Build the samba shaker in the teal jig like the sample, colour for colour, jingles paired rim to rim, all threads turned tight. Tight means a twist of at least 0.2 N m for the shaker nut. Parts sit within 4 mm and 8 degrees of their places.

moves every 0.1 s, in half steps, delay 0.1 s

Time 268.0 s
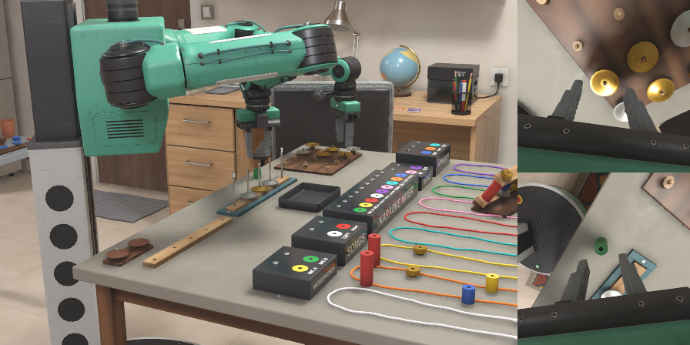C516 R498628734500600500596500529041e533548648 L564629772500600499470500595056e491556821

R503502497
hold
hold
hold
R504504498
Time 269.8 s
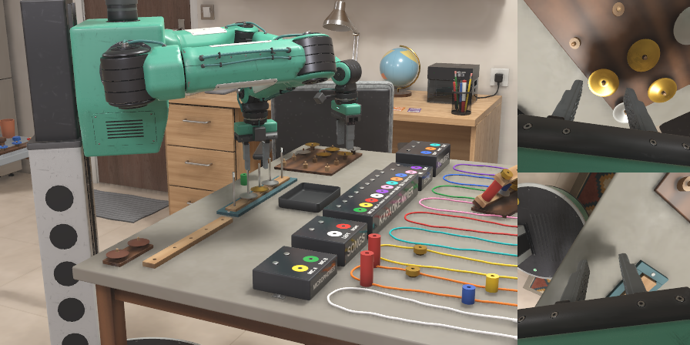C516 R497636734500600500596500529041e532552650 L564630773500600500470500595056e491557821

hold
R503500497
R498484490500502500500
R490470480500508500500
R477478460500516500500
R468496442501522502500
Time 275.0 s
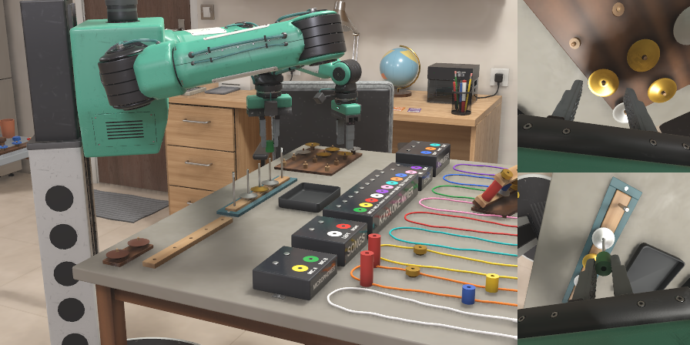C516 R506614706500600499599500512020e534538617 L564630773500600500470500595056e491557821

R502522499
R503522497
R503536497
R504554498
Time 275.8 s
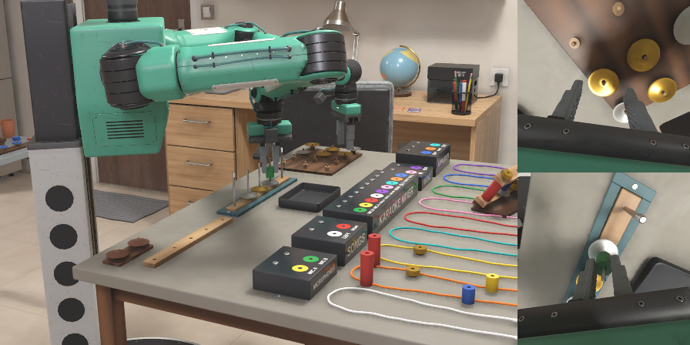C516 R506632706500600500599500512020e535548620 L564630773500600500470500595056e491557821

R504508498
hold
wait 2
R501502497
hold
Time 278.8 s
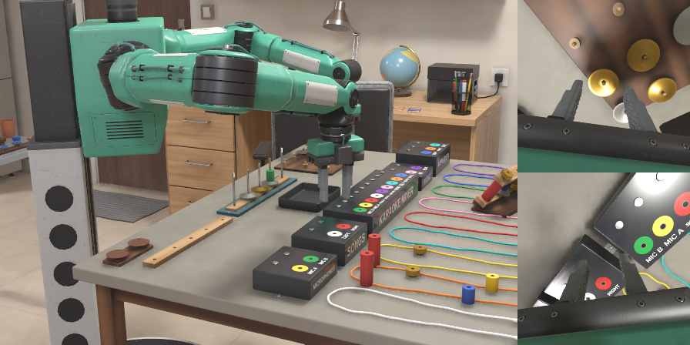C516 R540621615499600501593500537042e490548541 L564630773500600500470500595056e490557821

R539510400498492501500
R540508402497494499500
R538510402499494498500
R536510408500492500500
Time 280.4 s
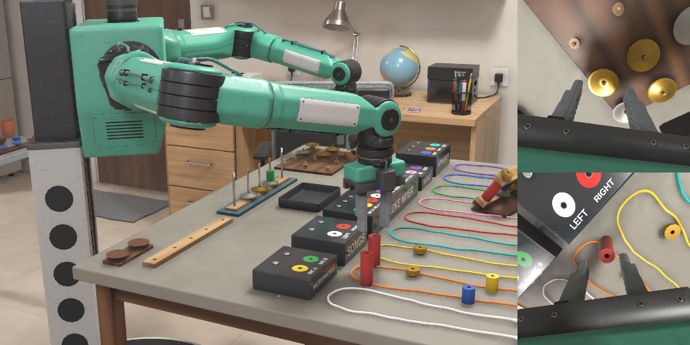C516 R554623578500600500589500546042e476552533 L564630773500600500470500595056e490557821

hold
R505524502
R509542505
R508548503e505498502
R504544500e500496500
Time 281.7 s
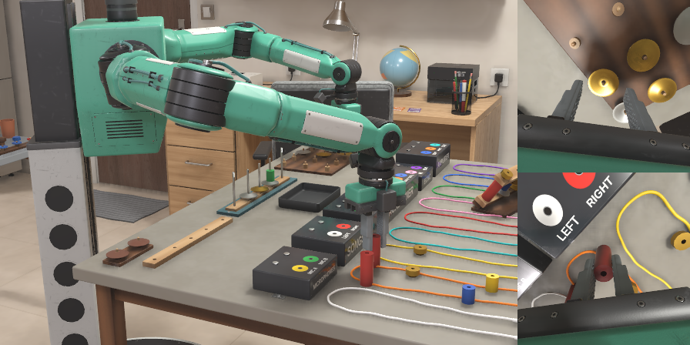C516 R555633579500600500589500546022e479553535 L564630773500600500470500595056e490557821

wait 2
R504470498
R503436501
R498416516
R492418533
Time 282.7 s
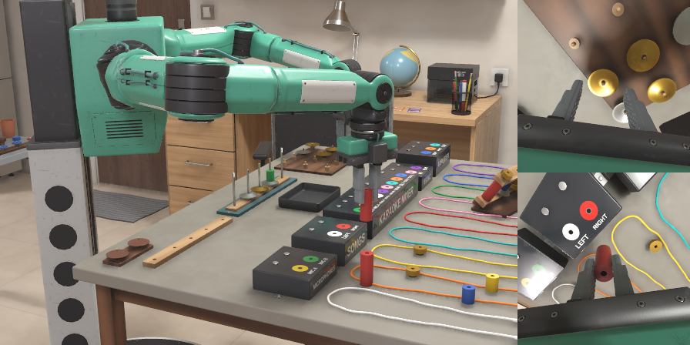C516 R551612592500600500590500543022e480548535 L564630773500600500470500595056e490557821

R472494602501506502500
R472494600501508502500
R473494599503508501500
R474494601502506499500
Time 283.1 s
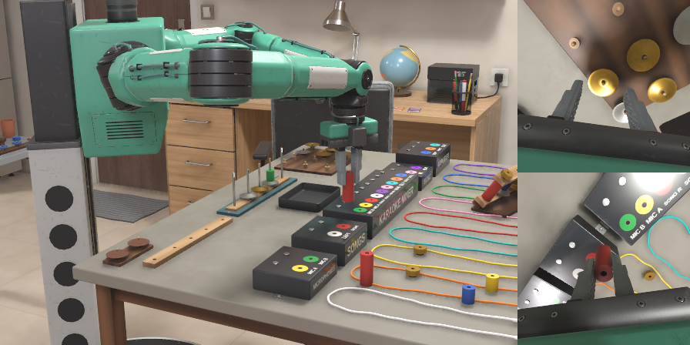C516 R545610614500600499592501538022e489544541 L564630773500600500470500595056e490557821

R474494601500506500500e564468556
R474494601501508502500e564464561
R473492599503508501500e562466568
R472492600502506499500
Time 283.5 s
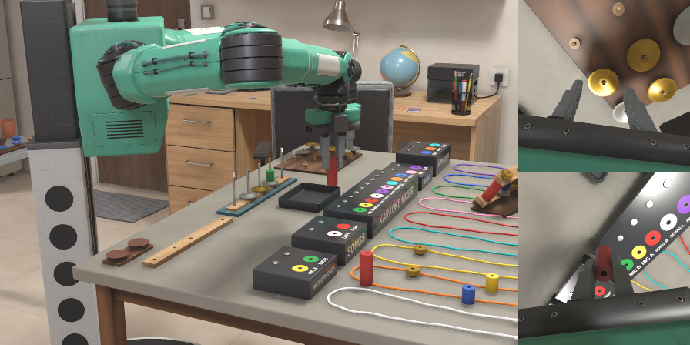C516 R539608637500600499594501533022e502540552 L564630773500600500470500595056e491557821

R472494600502506499500
R474494601501508502500
R474494601501508502500e560468599
R473492599502506499500e552466602
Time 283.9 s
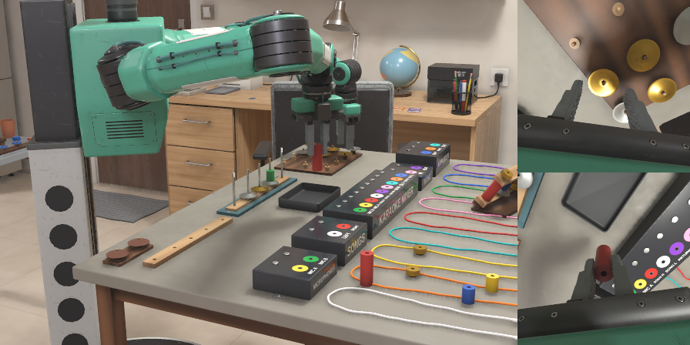C516 R532606659500600499596501528022e515536567 L564630773500600500470500595056e491557821

R472492600502506499500e547470606
R472494600501508502500e543470616
R473494599501508502500
R473492599502506499500
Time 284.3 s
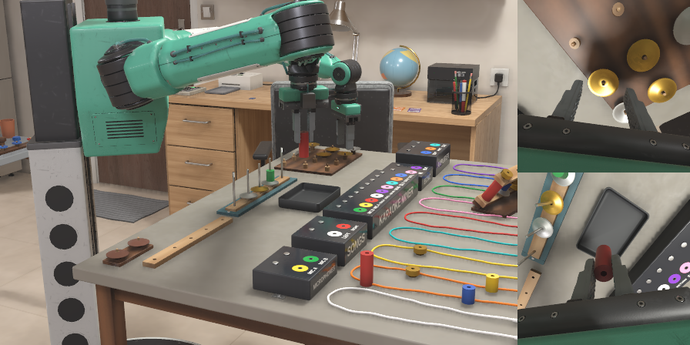C516 R525604681499600499597501523022e525531588 L564630773500600500470500595056e491557821

R472492600502506499500
R472492600502506499500
R473494599500508500500
R476494594500508500500e501478620
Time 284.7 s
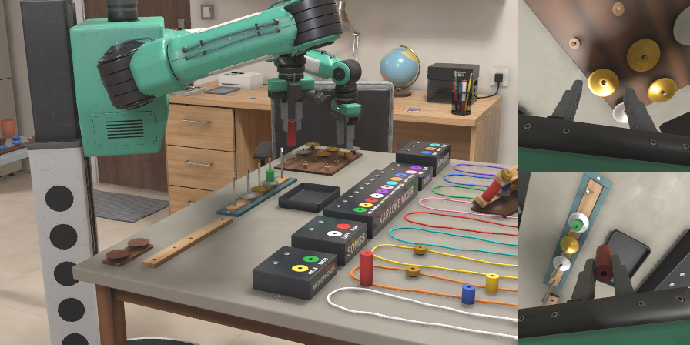C516 R519601704500600499598500518022e531529610 L564630773500600500470500595056e491557821

R480494577e496480601
R486496555503502501500e492484577
R493500526503502501500e494490548
R500502506
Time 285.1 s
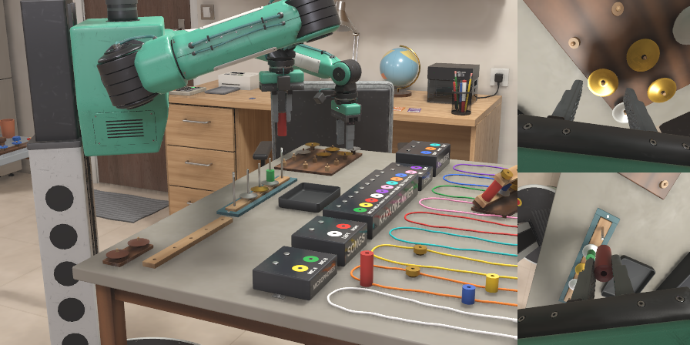C516 R514600721500600499599501514022e531527628 L564630773500600500470500595056e491557821

hold
hold
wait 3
R503500497
hold
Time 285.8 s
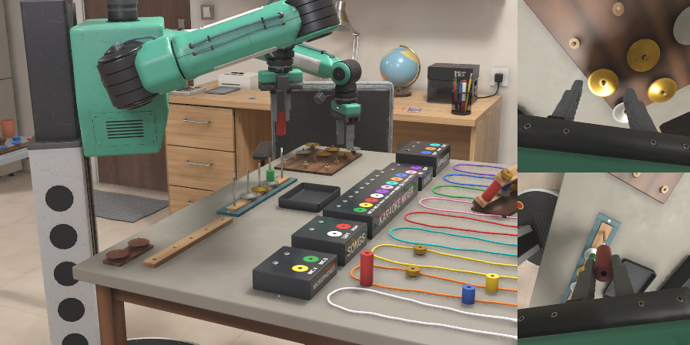C516 R514600722500600500599500513022e531527629 L564630773500600500470500595056e491557821

hold
hold
R504522498
R506542498
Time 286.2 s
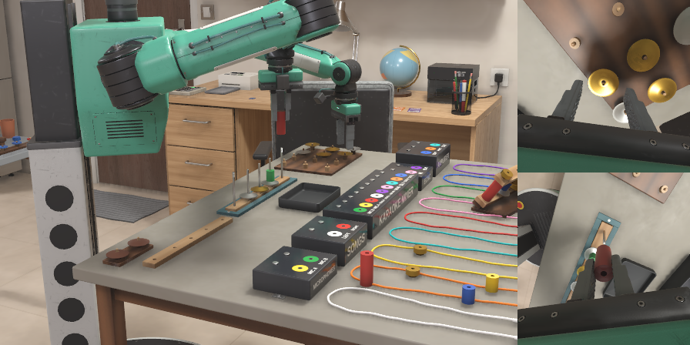C516 R514600722500600500599500513022e531527629 L564630773500600500470500595056e491557821

R506542498
R504532498
R502524499
R501522497
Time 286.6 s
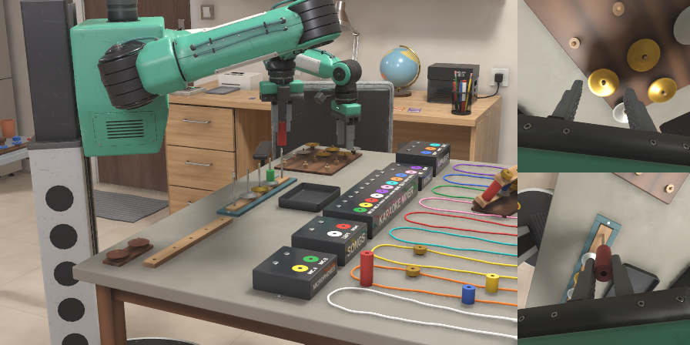C516 R514607722500600500599500513022e532531630 L564630773500600500470500595056e491557821

R501532497
R504546498
R504562498
R504572498
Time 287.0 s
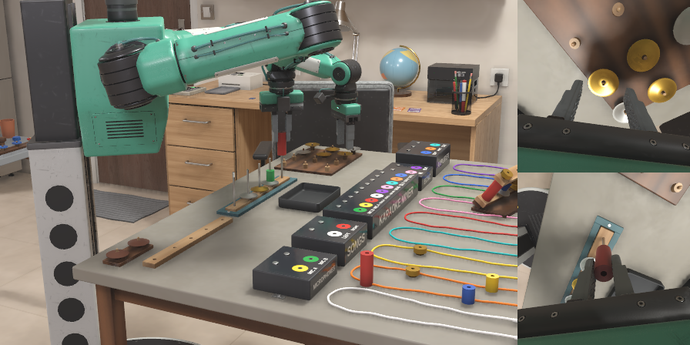C516 R514615722499600500599501513022e533535631 L564630773500600500470500595056e491557821

R501570497
R501560497
R502538499
R502520499500500500514
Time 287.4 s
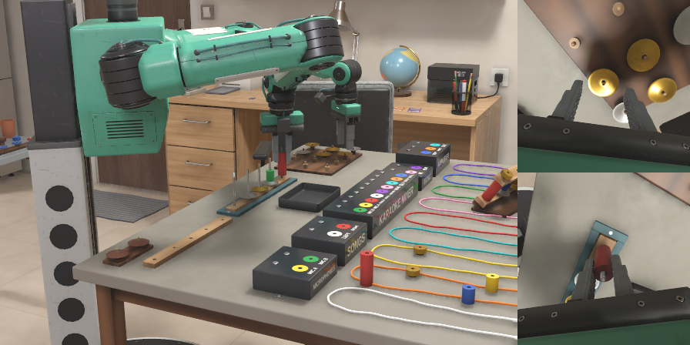C516 R514629722499600500599501513022e534543633 L564630773500600500470500595056e491557821

hold
hold
hold
hold
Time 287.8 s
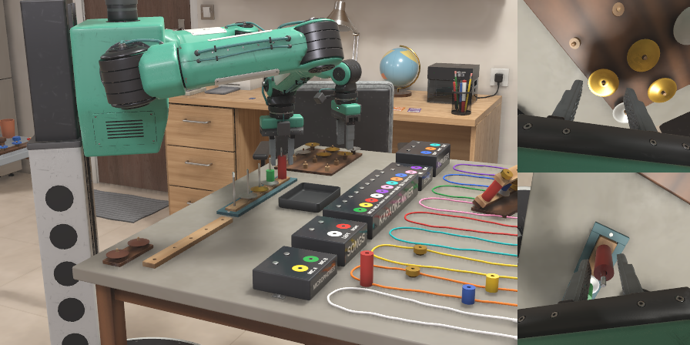C516 R514630722500600500599501513036e534544634 L564630773500600500470500595056e491557821

hold
R506468493500500500505
R510440483e492450497
R525450451
R542480418
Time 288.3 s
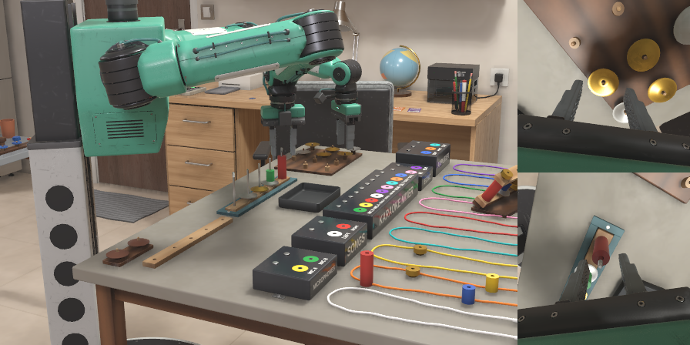C516 R515621719500600500599500513041e534539631 L564630773500600500470500595056e491557821

R553498403
R554504400
R553504401
R551502402e483488421
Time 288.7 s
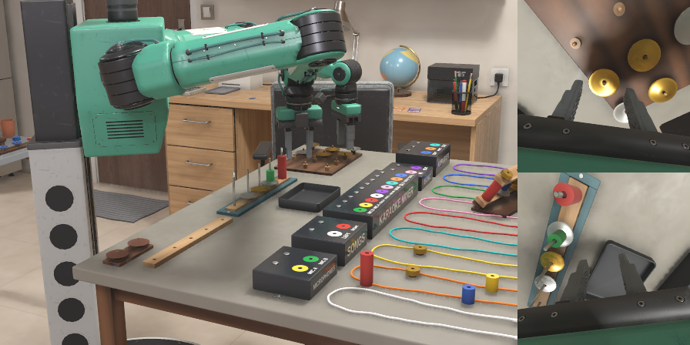C516 R526620699500600500599500513041e533538610 L564630773500600500470500595056e491557821

R553504401e479486427
R553506401e475490424
R553504401e472496427
R553504401e470496430
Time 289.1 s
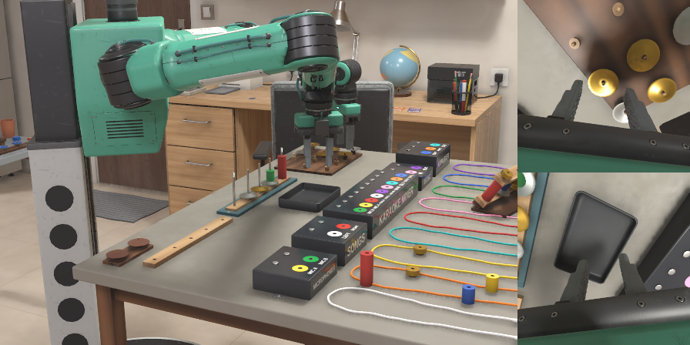C516 R537620677500600500599500513041e528538590 L564630773500600500470500595056e491557821

R553504403e467494436
R553504403e466496438
R553504401e464494443
R551506402
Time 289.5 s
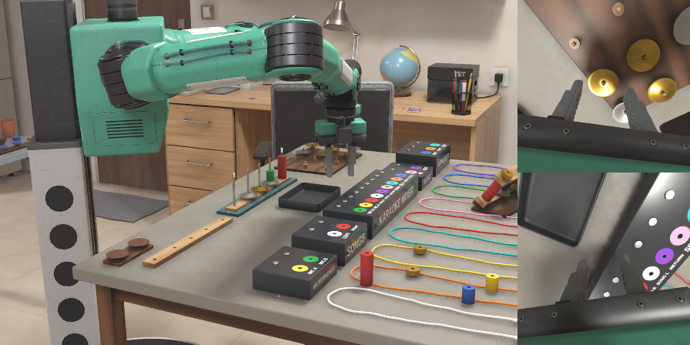C516 R548620656500600500599500513041e519539572 L564630773500600500470500595056e491556821

R551504402
R553504401
R553506401
R553506401e469496465
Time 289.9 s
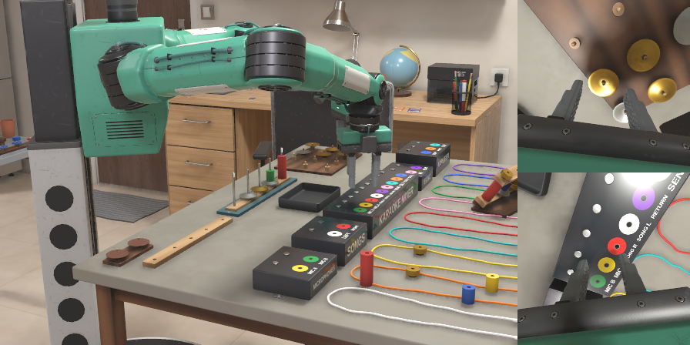C516 R558620635500600500599500513041e511542560 L564630773500600500470500595056e490557821

R553504401
R553504403
R551506404
R553504403
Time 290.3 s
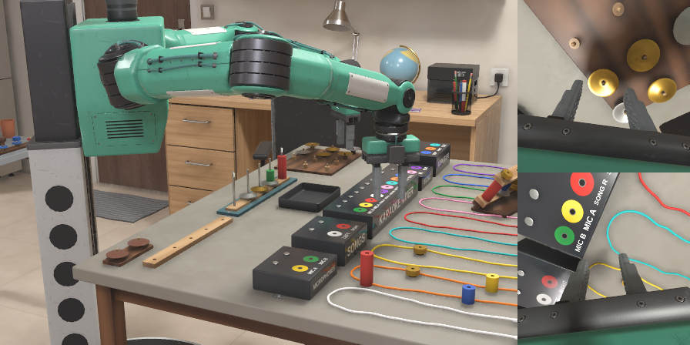C516 R569621613499600500599501513041e504544553 L564630773500600500470500595056e490557821

R553504401e483496485
R553506401e487492490
R553506401
R553506401
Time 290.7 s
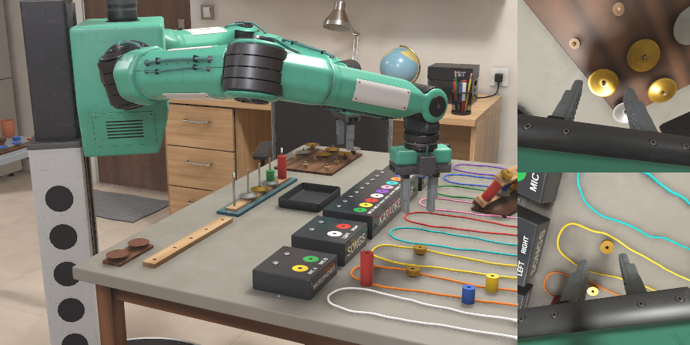C516 R580621592500600500599500513041e502545550 L564630773500600500470500595056e490557821

R553506401
R553504403
R553506401
R553510403
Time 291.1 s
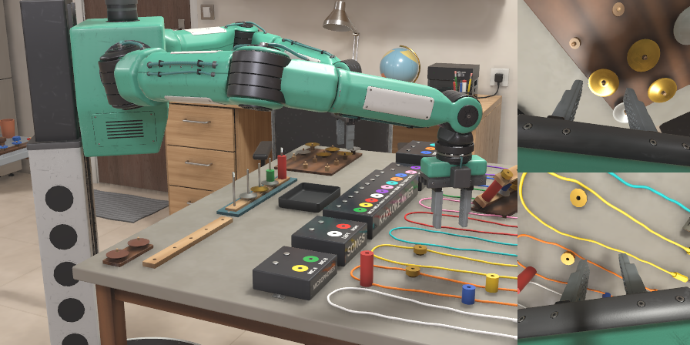C516 R591621571499600500599500513041e503548551 L564630773500600500470500595056e490557821

R553524407
R549542413
R538550435
R528548458497502499500
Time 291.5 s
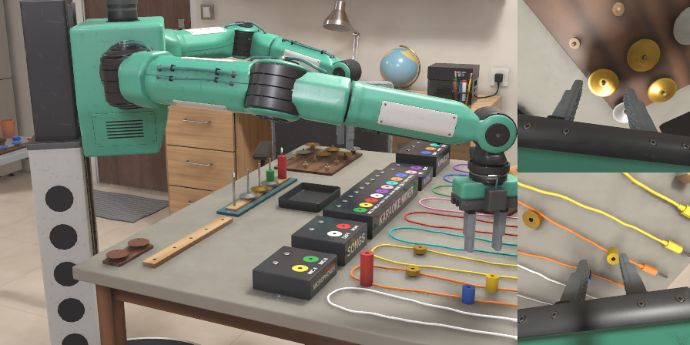C516 R601628551499600501599501513041e513557561 L564630773500600500470500595056e490557821

R517532478
hold
hold
hold
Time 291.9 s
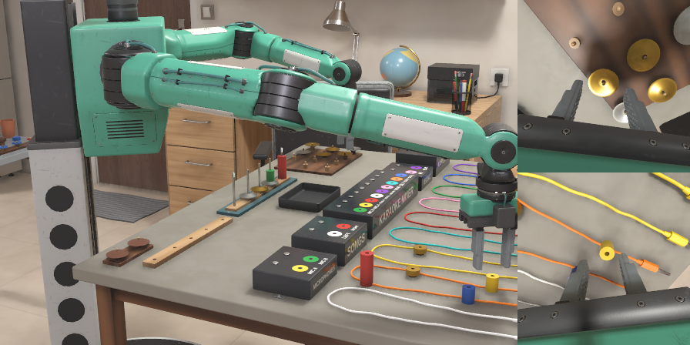C516 R602631548500600500599500512041e515560563 L564630773500600500470500595056e490557821

R513520501
R519536503
R517542504
R510536498
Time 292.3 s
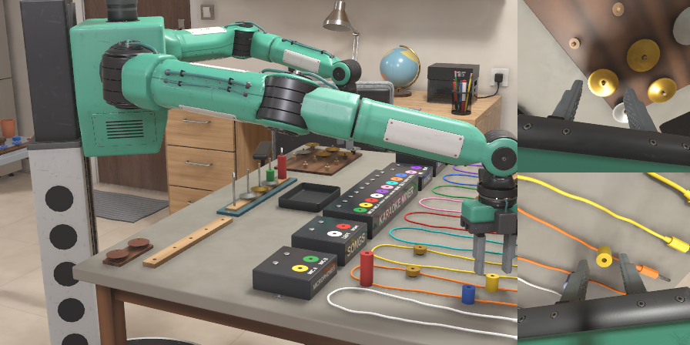C516 R604636549500600500599500512041e517564567 L564630773500600500470500595056e490557821

R509526494 L501502497
R509516494
hold
hold
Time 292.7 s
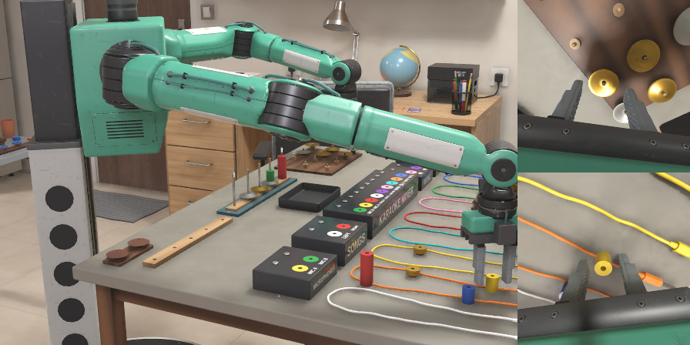C516 R604639549500600500599500512041e518566568 L564630773500600500470500595056e490557821

R507506495500500500470
hold
R509506494
hold
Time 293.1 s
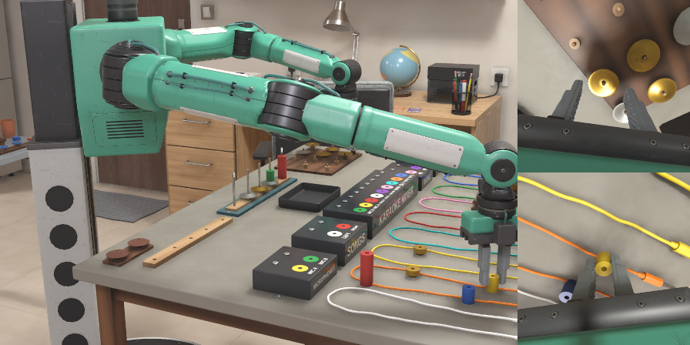C516 R604639549500600499599500512021e517565567 L564630773500600500470500595056e490557821

hold
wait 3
R507508495
hold
hold
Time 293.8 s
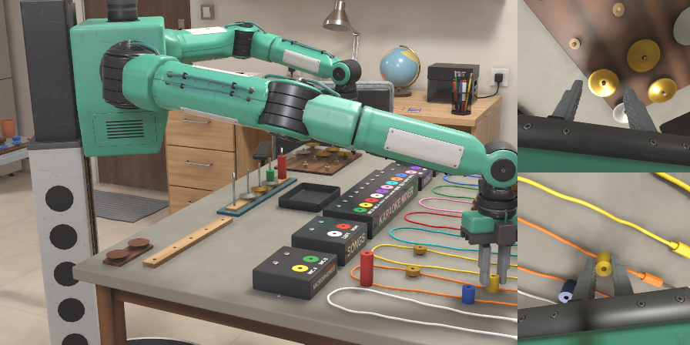C516 R604639549500600499599500512021e517565567 L564630773500600500470500595056e490557821

R505474496
R503438501e474432457 Le486496514
R489422520e457418442
R472430542e444424430
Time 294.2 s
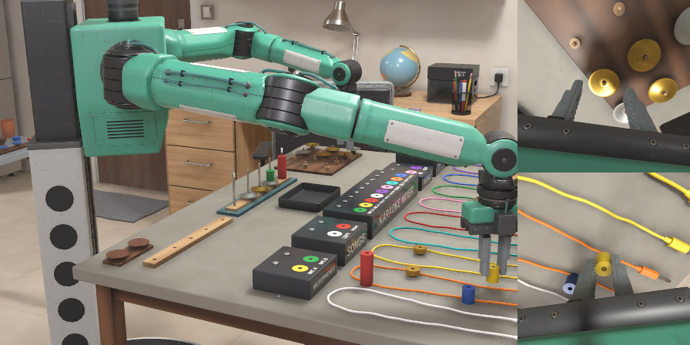C516 R603630550500600499599500512021e514557562 L564630772500600500470500595056e490557821

R454456562e435436429
R447478578
R440496585
R440498587503500503500
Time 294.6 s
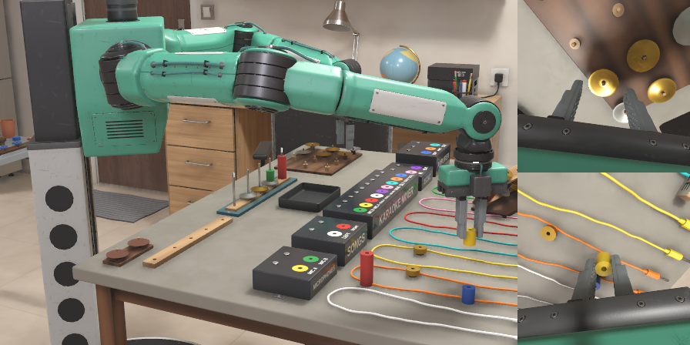C516 R592621565501600499599499512021e502548550 L564630773500600500470500595056e490557821

R440498587
R440498587
R440496587e470478480
R440496587
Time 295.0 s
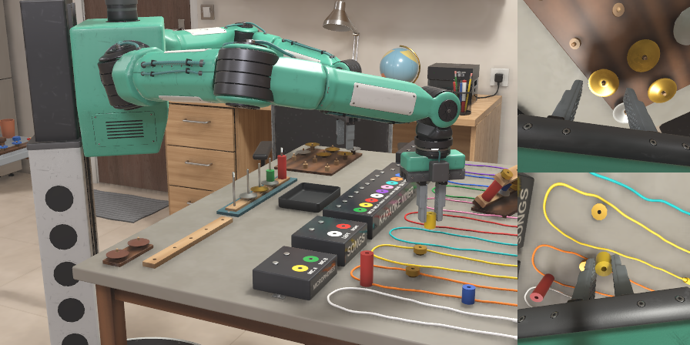C516 R580619582500600499599500512021e497546546 L564630773500600500470500595056e490557821

R440496587
R440498587
R440498587
R440496587e505480507
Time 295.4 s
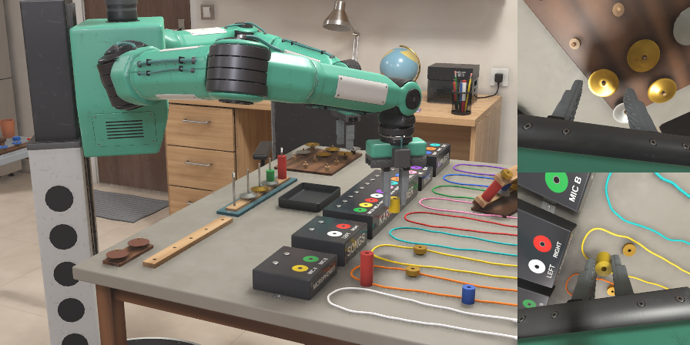C516 R564618603500600500599500512021e495544545 L564630773500600500470500595056e490557821

R440496587e512478513
R440496587e518478518
R440498585e522476523
R440496585
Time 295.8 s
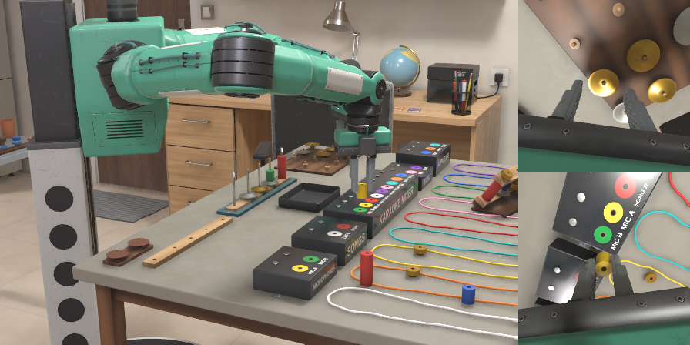C516 R552616620500600499599500512021e498542547 L564630773500600500470500595056e490557821

R440496585
R440496587
R440496587
R438496586e548472560
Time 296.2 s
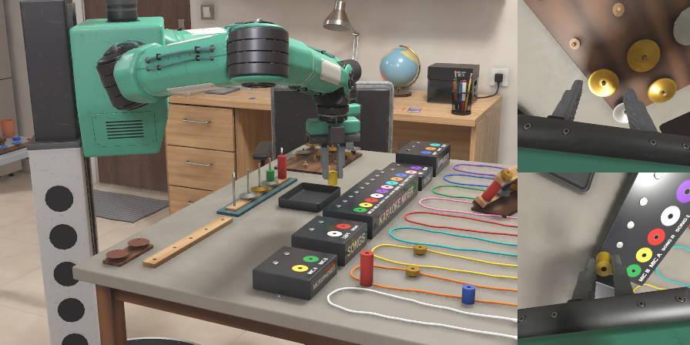C516 R538614639500600500599500512021e505539554 L564630773500600500470500595056e490557821

R438496586e551466572
R440496585e553468582
R440496587e554470590
R438496586e553474597
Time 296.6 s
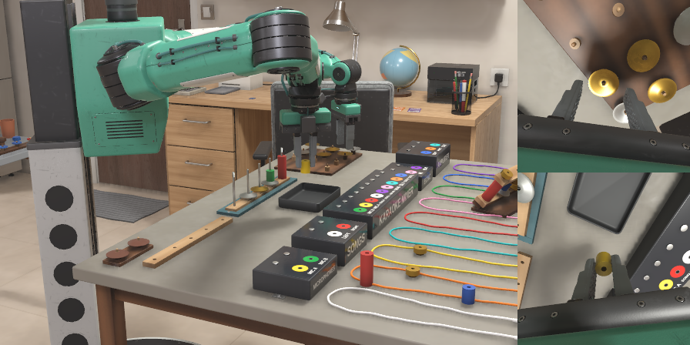C516 R524613658500600499599500512021e515534567 L564630773500600500470500595056e490557821

R438496586e549472605
R440496585e545472616
R440494585e540472624
R441496582e533476625
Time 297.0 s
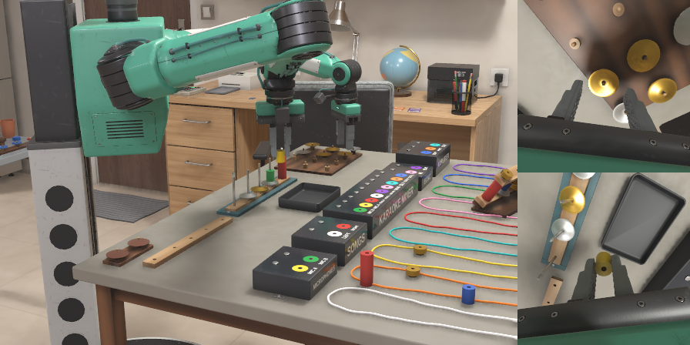C516 R510611677500600499599500512021e525531587 L564630773500600500470500595056e490557821

R452498567e523480609
R466498548e513482585
R484500524
R498502505
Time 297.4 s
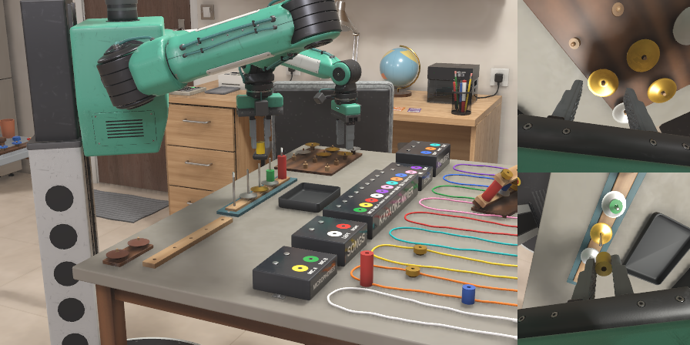C516 R499610692500600499599500512021e530528606 L564630773500600500470500595056e491557821

hold
hold
hold
R504504498500498500500
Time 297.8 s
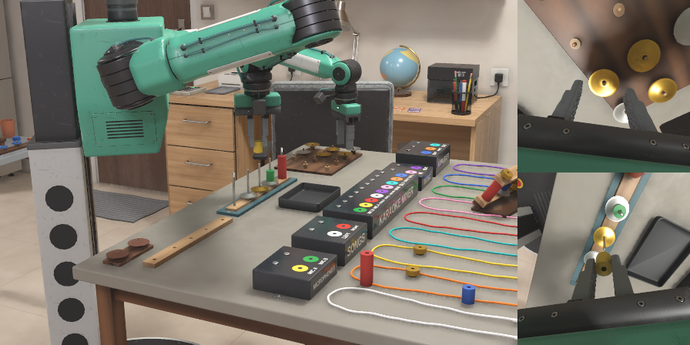C516 R498610693499600500599501512021e530528607 L564630773500600500470500595056e491557821

R504512498
R504526498
R504532500
R504530500
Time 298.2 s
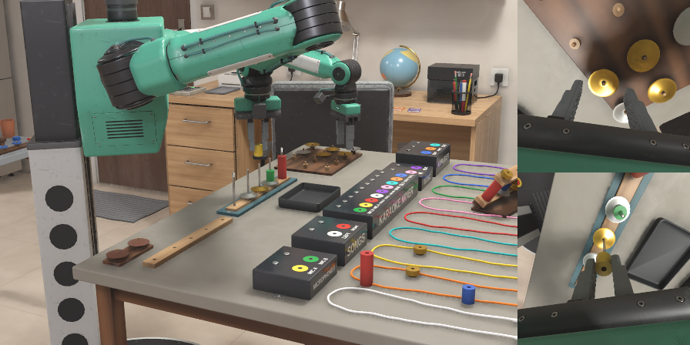C516 R499613693499600500599501513021e531529607 L564630773500600500470500595056e491557821

R504524498
R503520497
R503528497
R504546498
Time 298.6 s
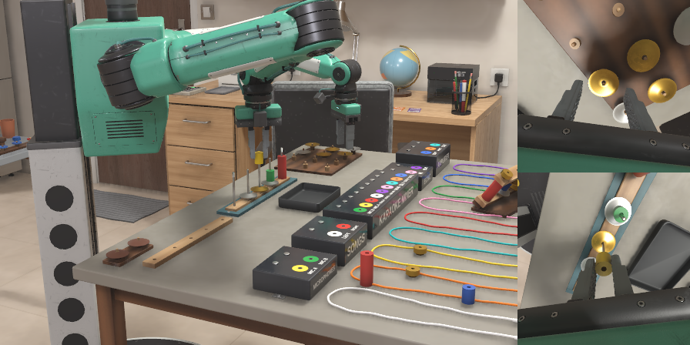C516 R499618693500600500599500513021e532532608 L564630773500600500470500595056e491557821

R504560498
R502568499e510526541
R502558499
R502532499
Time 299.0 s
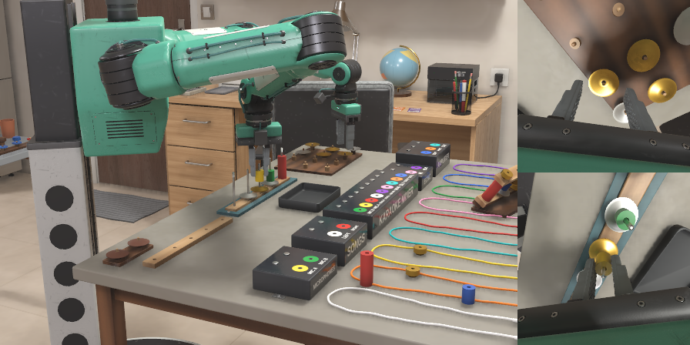C516 R499631693499600500599501513021e534541612 L564630773500600500470500595056e491557821

R501512497500500500513
hold
hold
R504504498
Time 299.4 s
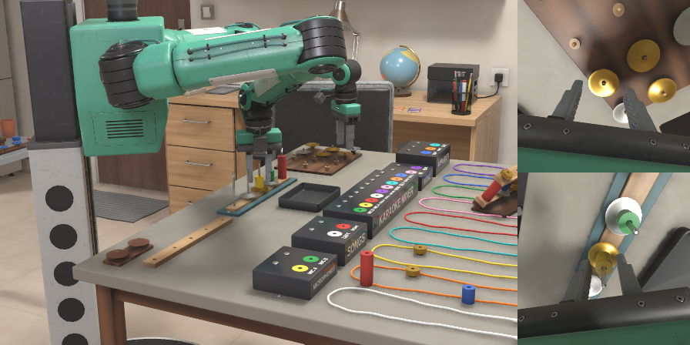C516 R499633693499600500599501513034e534542612 L564630773500600500470500595056e491557821

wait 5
R504500498
hold
hold
hold
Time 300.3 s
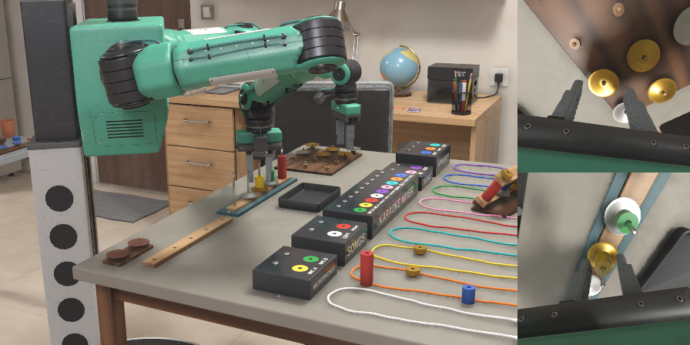C516 R499632693499600500599501513034e534541612 L564630773500600500470500595056e491557821

R502468499
R503430497500500500506
R513414479
R524422458
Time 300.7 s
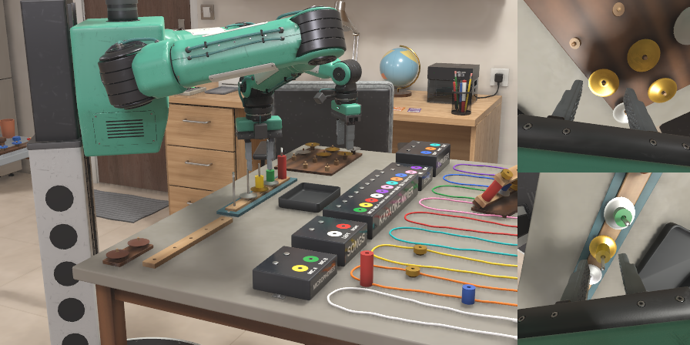C516 R499622693500600500599500513040e533537610 L564630773500600500470500595056e491557821

R541454431e473460429
R554490411e470480411
R560508404
R560512402
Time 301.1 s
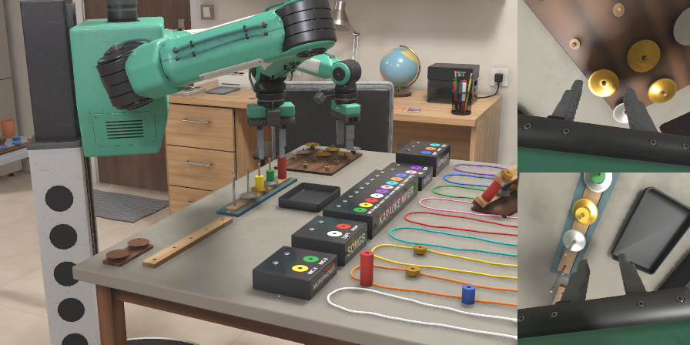C516 R508614677500600500599500513040e526531591 L564630773500600500470500595056e491557821

R558512403
R558512403e453502422
R558512403e449502423
R560512402e448508430
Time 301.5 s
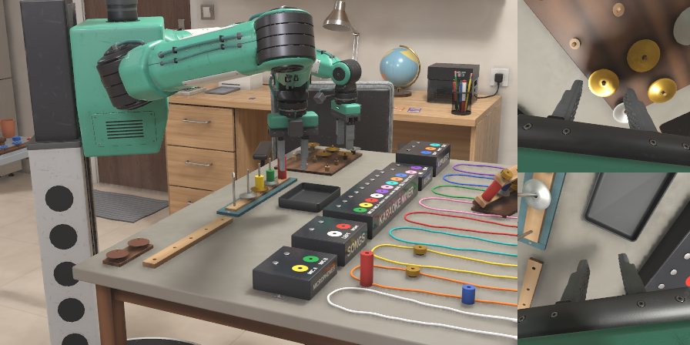C516 R520616656499600500599501513040e515535568 L564630773500600500470500595056e490557821

R560514402e448510437
R560512404e450508445
R558512403e450508451
R558512403e453508459
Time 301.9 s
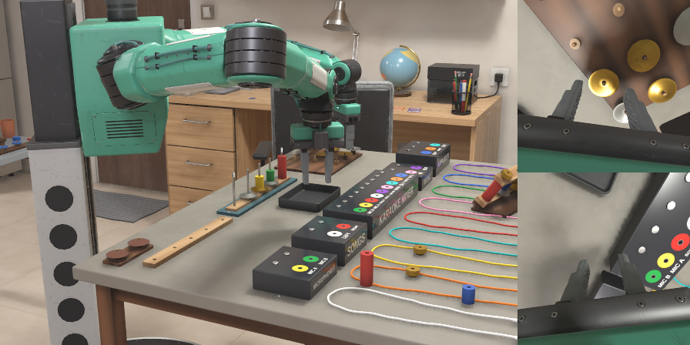C516 R533618635499600500599501513040e502539552 L564630773500600500470500595056e490557821

R558512403e454508462
R558512403e459506469
R558512405
R558512405
